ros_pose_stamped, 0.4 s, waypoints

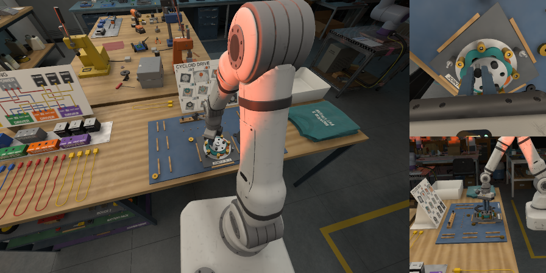R 446 55 89, 0 0 -100, 90 -43 0, 12. Base. Head -6 52. Camera -2 142 708, 61 -7 -79, -11 -99 0
pose: {position: {x: 0.4460, y: 0.0552, z: 0.0888}, orientation: {x: -0.847, y: -0.532, z: -0.002, w: 0.000}}
gripper: {position: 0.0125}
base: {forward: 0.0000, left: 0.0000, turn_left: 0.000}
head: {pan: -0.112, tilt: 0.906}

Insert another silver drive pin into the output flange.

pose: {position: {x: 0.4461, y: 0.0553, z: 0.0690}, orientation: {x: -0.848, y: -0.529, z: -0.001, w: -0.001}}
gripper: {position: 0.0005}
base: {forward: -0.0001, left: 0.0000, turn_left: 0.000}
head: {pan: -0.125, tilt: 0.903}
